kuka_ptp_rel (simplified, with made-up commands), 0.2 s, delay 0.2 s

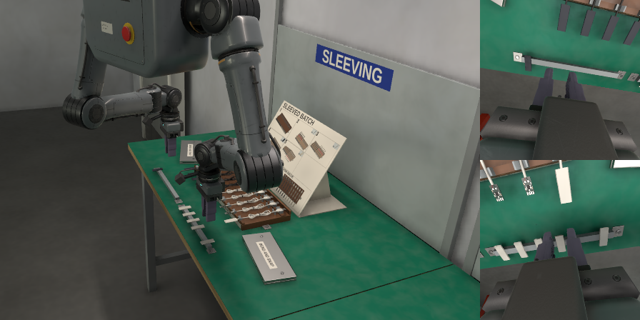R joints -7 26 -59 105 -35 -77 116, 151 -64 55, 0 0 -100, -35 -94 0, 23. L joints -26 -6 13 115 -13 -89 -21, 272 288 116, 0 0 -100, -34 -94 0, 23. Torso joints 638. Base. Camera -681 -1003 809, 65 64 -41, 71 -70 4

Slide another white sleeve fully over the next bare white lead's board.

R: PTP_REL {A1 0.03, A2 0.03, A3 -0.23, A4 0.31, A5 -0.37, A6 -0.25, A7 0.61}
L: PTP_REL {A1 -0.02, A2 -0.08, A3 0.08, A4 0.22, A5 -0.03, A6 -0.19, A7 -0.08}
SET_torso({t1 -1.2})
